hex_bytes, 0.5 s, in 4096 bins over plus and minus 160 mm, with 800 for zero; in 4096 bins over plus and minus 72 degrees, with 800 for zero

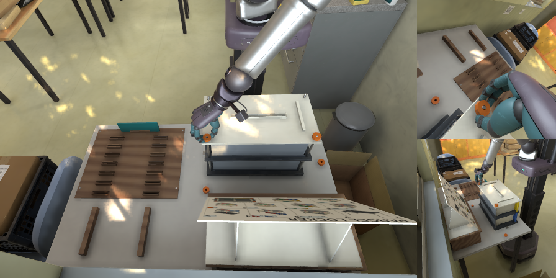R -47 664 476, 0 100 1, -96 0 -29, 19, tips 15 28 124, 24 63 125, 6 61 125, -10 43 56, -22 42 51. Base. Camera 917, -5 82 57, 100 6 0

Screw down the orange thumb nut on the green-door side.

8088067FA7F8809E58F43800800800800800800800800800800800800800800800800800800
